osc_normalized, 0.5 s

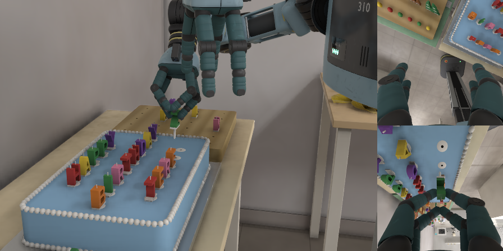R 446 -97 1042, 23 54 -81, -92 40 0, 8, tips 19 -11 130, 19 13 131, -19 5 128, -19 -6 128. L 452 225 1184, 0 0 -100, 0 -100 0, 112, tips 19 66 131, 19 -66 131, -19 -66 131, -19 66 131. Base. Camera 603 815 1314, -19 -93 -31, -98 20 1

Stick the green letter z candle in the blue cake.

[0.000, 0.018, -0.078, 0.000, 0.000, 0.000, 1.00, 0.000, 0.000, 0.000, 0.000, 0.000, 0.000, 0.000, 0.000, 0.000, 0.000, -0.006, 0.006, -0.001, 0.000, 0.000, 0.000, 0.000, 0.000, -1.00, 0.000, 0.000, 0.000, 0.000, 0.000, 0.000, 0.000, 0.000, 0.000, 0.000, 0.000, 0.000, 0.000, 0.000, 0.000]
